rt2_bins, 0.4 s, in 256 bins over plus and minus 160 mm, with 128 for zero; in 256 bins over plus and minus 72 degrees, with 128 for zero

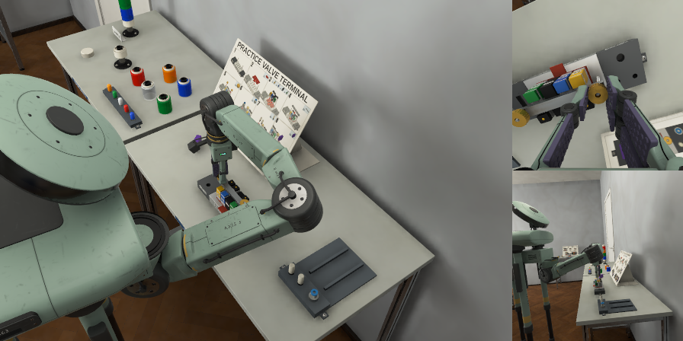R 531 264 103, 0 0 -100, 23 97 0, 23. Base. Camera 152 -645 1115, 33 62 -71, 88 -47 1

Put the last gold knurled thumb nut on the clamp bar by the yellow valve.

0 128 128 128 128 128 37 255 128 128 128
